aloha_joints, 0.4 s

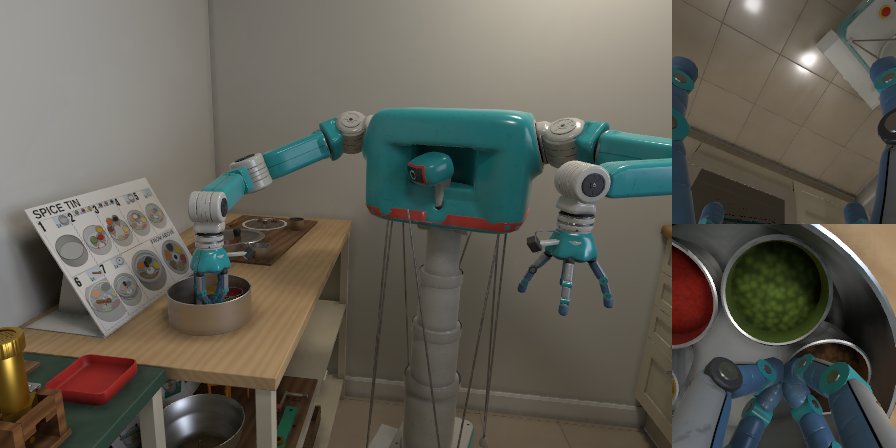R joints 50 51 -47 70 71 -81 20, 547 -384 50, 7 5 -100, 100 4 8, 0, tips 0 -8 122, 6 0 123, 0 6 123, -8 0 122. L joints 56 74 -58 122 -96 86 -30, 376 310 148, 0 0 -100, 0 -100 0, 126, tips 0 73 123, 73 0 123, 0 -73 123, -73 0 123. Torso joints 525. Base. Camera 1304 271 492, -87 -41 -26, -43 90 2
[0.979, 1.289, -1.019, 2.136, -1.670, 1.506, -0.525, 1.00, 0.000, 0.073, 0.123, 0.073, 0.000, 0.123, 0.000, -0.073, 0.123, -0.073, 0.000, 0.123, 0.865, 0.898, -0.820, 1.227, 1.232, -1.418, 0.345, 0.00, 0.000, -0.008, 0.122, 0.006, 0.000, 0.123, 0.000, 0.006, 0.123, -0.008, 0.000, 0.122, 0.525, 0.000, 0.000, 0.000]

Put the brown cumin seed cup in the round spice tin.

[0.979, 1.287, -1.019, 2.134, -1.670, 1.507, -0.526, 1.00, 0.000, 0.073, 0.123, 0.073, 0.000, 0.123, 0.000, -0.073, 0.123, -0.073, 0.000, 0.123, 0.858, 0.887, -0.823, 1.213, 1.225, -1.402, 0.338, 0.00, 0.000, 0.003, 0.116, -0.016, 0.000, 0.107, 0.002, -0.018, 0.106, 0.013, 0.004, 0.108, 0.525, 0.000, 0.000, -0.001]
